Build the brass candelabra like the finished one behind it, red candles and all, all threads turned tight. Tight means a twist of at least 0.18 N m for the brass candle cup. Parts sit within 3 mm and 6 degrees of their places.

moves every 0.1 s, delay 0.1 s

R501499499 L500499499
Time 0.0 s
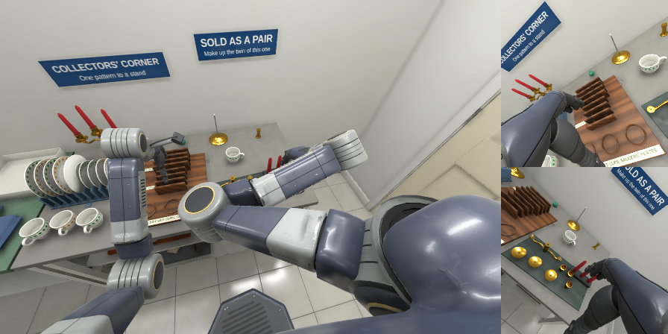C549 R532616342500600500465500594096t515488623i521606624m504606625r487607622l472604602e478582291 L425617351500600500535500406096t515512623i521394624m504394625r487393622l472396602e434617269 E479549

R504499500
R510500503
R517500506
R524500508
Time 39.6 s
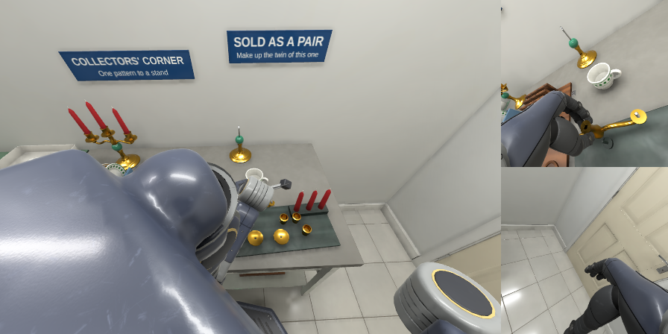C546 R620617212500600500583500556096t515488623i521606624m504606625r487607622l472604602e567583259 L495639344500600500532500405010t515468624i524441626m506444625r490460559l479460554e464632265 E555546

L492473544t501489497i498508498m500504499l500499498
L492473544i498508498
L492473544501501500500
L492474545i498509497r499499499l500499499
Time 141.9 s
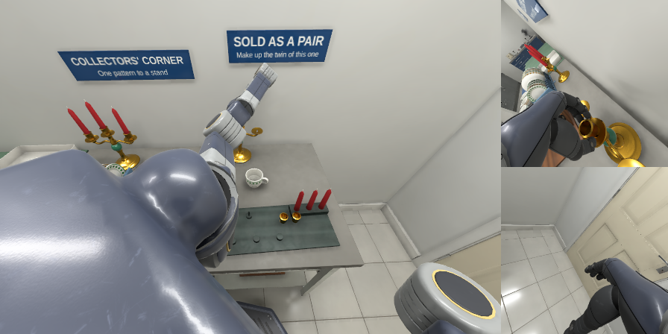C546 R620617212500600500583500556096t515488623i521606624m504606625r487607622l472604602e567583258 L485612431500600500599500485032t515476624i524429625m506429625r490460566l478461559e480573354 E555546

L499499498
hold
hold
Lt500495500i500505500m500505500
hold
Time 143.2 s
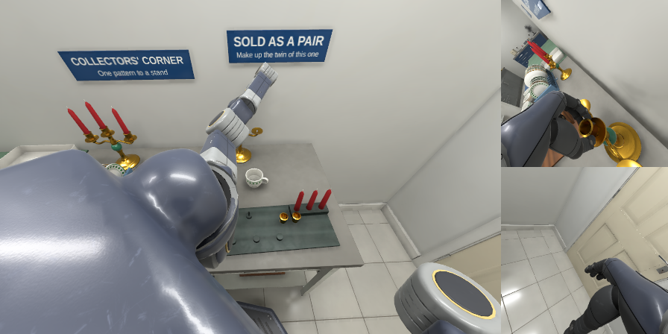C546 R620617212500600500583500557096t515488623i521606624m504606625r487607622l472604602e567583258 L485612431500600500599500486023t515473624i524434626m506435626r490460565l479461558e482571354 E555546

L499498498500524500500m500504499r500500497l501500498
L499498498500529500500l501499498
L499499498500536500500r500500497l500499498e462521490
L500499498500544500500t499491498l500500498
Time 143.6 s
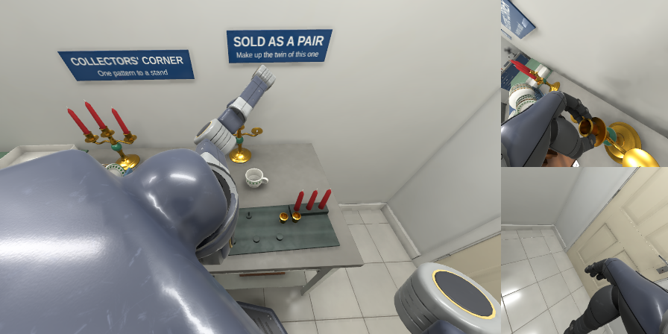C546 R620617212500600500583500557096t515488623i521606624m504606625r487607622l472604602e567583258 L485612431500600500590500457022t516472624i524434626m506435625r490460561l479461555e471580352 E555546

L500499498500548500500r500499497l500500498
L500499498500549499500t499490498i499506498m500504498l500499498e463516482
L500499498499549499500t499489497r500499498l500499498
L500499498500548500500i499507498m500505498r500499498
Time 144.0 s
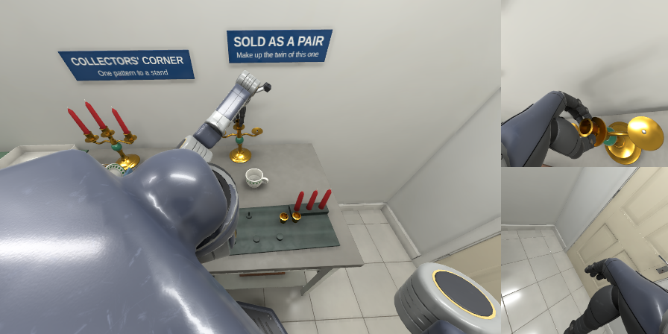C546 R620617212500600500583500556096t515488623i521606624m504606625r487607622l472604602e567583258 L485612431500600500541500409022t516472624i524434626m506435625r490459558l479460553e453588345 E555546

L500498498501533500500l500499499
Lr499499499
Lt498490498r499499499
hold
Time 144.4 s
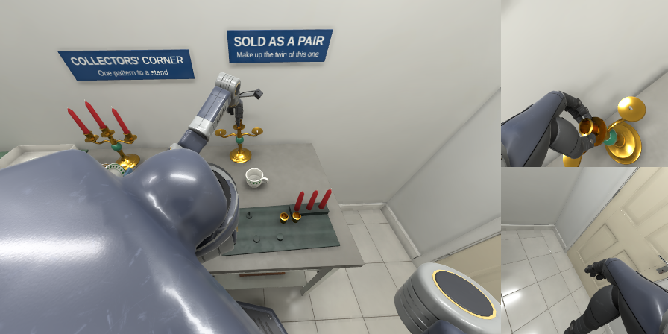C546 R621617212500600500583500557096t515488623i521606624m504606625r487607622l472604602e568583258 L485612430499600501495501400022t516471624i525434626m506435625r490458557l478459551e447591341 E555546

L501498498500501500500t498492498i499506498m500505498
L500498498500500500500t499496499i499503499m500502499
L500498498500498500500t500501500i500499500m500499500
L500498498500487500500t500502500i500498500m500498500e504496504
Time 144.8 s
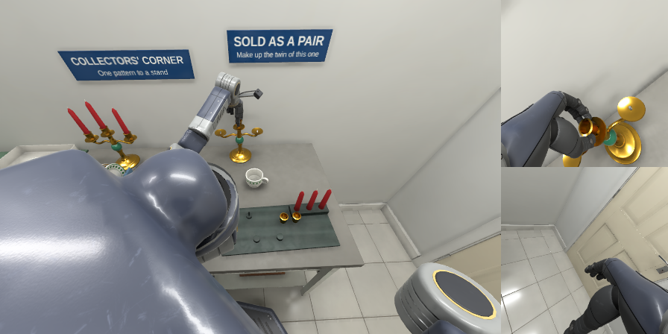C546 R620617212500600500583500557096t515488623i521606624m504606625r487607622l472604602e568583258 L485612430500600500495500400022t516472624i525434625m506435625r490458556l478458551e447591341 E555546

L500499498500473500500t500503500i500497500m500497500
L500499498500465500500t501503500i500497500m500497500
L500499498500463500500
L500499499500463500500e524487514
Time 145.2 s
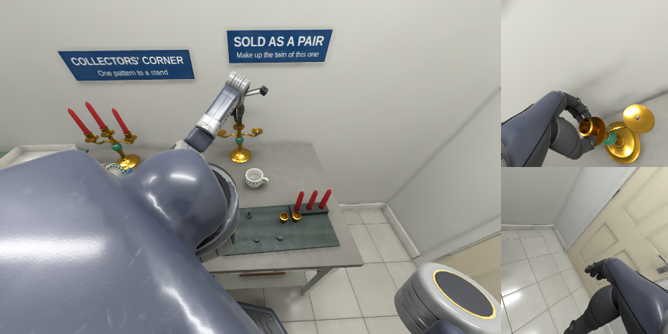C546 R620617212500600500583500556096t515488623i521606624m504606625r487607622l472604602e568583258 L485612430500600500529500404029t516475624i525431625m506431626r490458556l478458551e451589344 E555546

L500499499500464500500t499501500m500499500r500501504l501502502
L499498499501475500500i499500500l501503503
Lr501503505l500502505
Lr500501505
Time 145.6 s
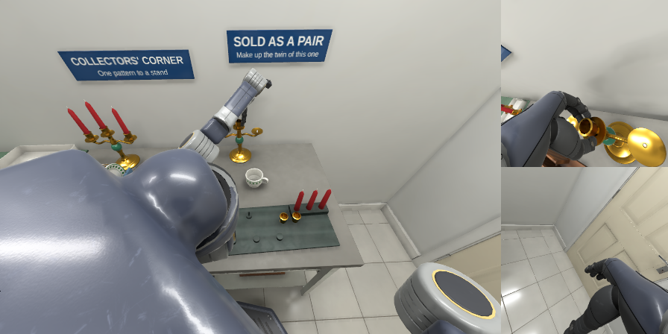C546 R620617212500600500583500556096t515488623i521606624m504606625r487607622l472604602e567583258 L485612430500600500570500429031t516476624i525430626m506430626r490459559l479460553e460585349 E555546

Lr500500504l500500502
L500499498t500497500i500503500m500503500r500499505l501500504
Lt500495500i500506500m500506500r500500503
L500500499
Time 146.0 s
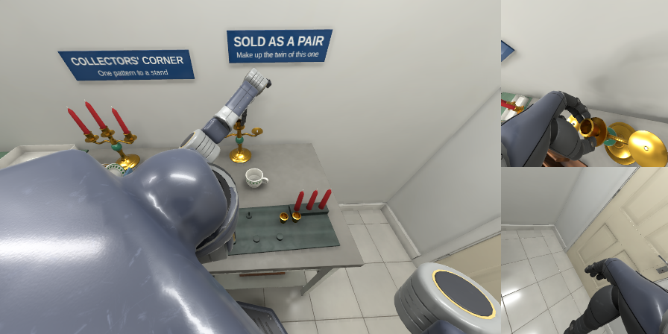C546 R620617212500600500583500556096t515488623i521606624m504606625r487607622l472604602e567583258 L485612431500600501571500430031t515476624i524430626m506430626r490460564l478461557e461584349 E555546

Lt499495500i500506500m500506500
L500500499t500496499i500502499m500502499
Lt501487496i499506498m500505497r500500498l500500498
Lt502479493i498509497m500508496r500500497
L500502499t502477492i498511497m500510496l501500497
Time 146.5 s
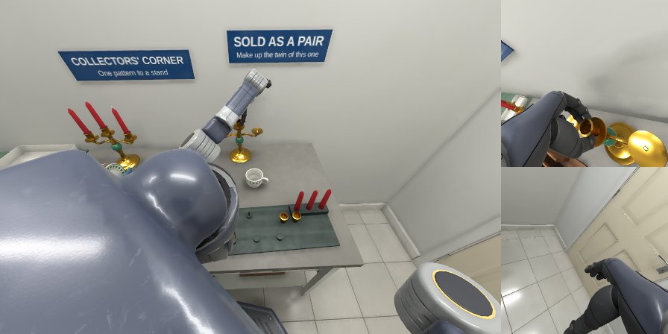C546 R620617212500600500583500557096t515488623i521606624m504606625r487607622l472604602e567583258 L485612431500600501571500430023t515473624i524434625m506435625r490460565l479461559e461584349 E555546

L500503499t502477493i498512497r500500497l501499497
L499503499499507500500t502478493r500500497
L499503499499517500500l500500498
L500503499500522500500r500500497l500500498
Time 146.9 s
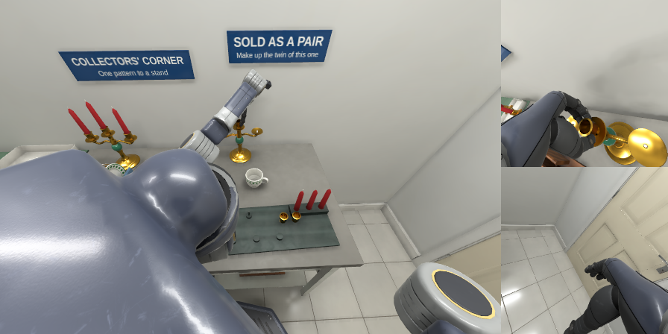C546 R620617212500600500583500557096t515488623i521606624m504606625r487607622l472604602e567583259 L485612431500600500566500425021t516472624i524435626m506436625r490460562l479460555e460585349 E555546

L500503499500523500500
L500503499500523500500i499512496r500499497l500499498
L501503499499523500500e484505491
L501503499499523500500
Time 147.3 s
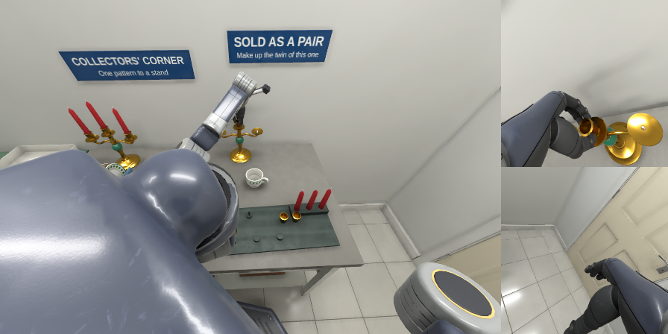C546 R620617212500600500583500557096t515488623i521606624m504606625r487607622l472604602e567583259 L485612431500600501537501407021t517472624i524435625m506437625r490460559l479460553e453589346 E555546

L501503499500523500500r500499498l500499498
L501503498500523500500
L501503498500523500500
L502503498499523500500t499478492m500508497r499499499
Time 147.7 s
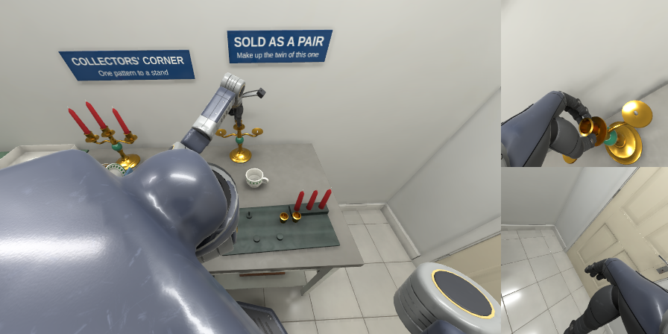C546 R621617212500600500583500557096t515488623i521606624m504606625r487607622l472604602e567583259 L484612431499600501505501400021t518472624i524434625m506437624r490459557l478459551e448590343 E555546

L502503498499523500500
L502503498500524499500e494498498
L502503498500524499500
L501503498500523500500t497478493r500499500
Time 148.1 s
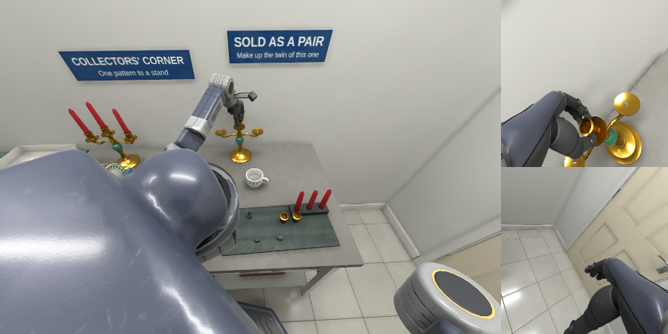C546 R621617212500600500583500557096t515488623i521606624m504606625r487607622l472604602e568583258 L485613431500600501472501404021t518471624i524434625m506437624r490458556l478459551e445590341 E555546

L501502498499523500500
L502502498499516500500
L502502497500507500500
hold
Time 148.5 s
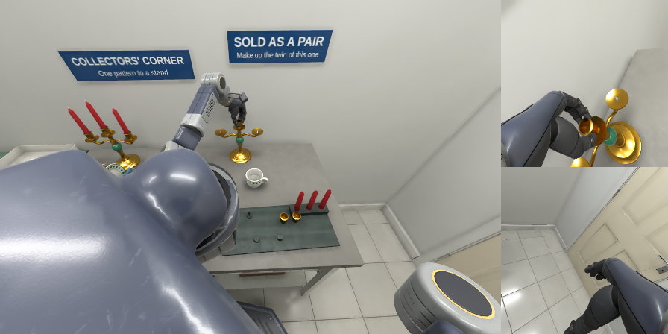C546 R621617212500600500582500557096t515488623i521606624m504606625r487607622l472604602e568583258 L485613431500600500448500414020t519471624i524434625m506437624r490457556l478459551e445588342 E555546

Lt494479493m500507498
Lt496482494i498511497m500506498
L501500497t498492498i499504499m500503499
L501498498t500501500i500499500m501500500
L501498498t500502500i500498500m500498500
Lt500503500i500497500m500497500
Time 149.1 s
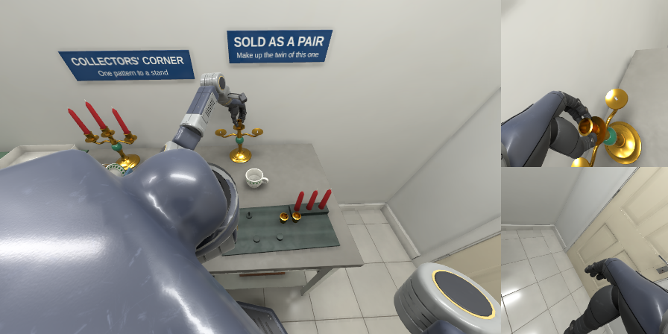C546 R621617212500600500583500557096t515488623i521606624m504606625r487607622l472604602e568583258 L485613431500600500448500415022t519472624i524433625m505436625r490457556l478459551e445588341 E555546

L500498497t500503500i500496500m500496500
Lt498507500i500494500m501492500r500501502l500500502
Lt497506500m501491500r500502506l500501503
Lm501494500r500501505l501502506
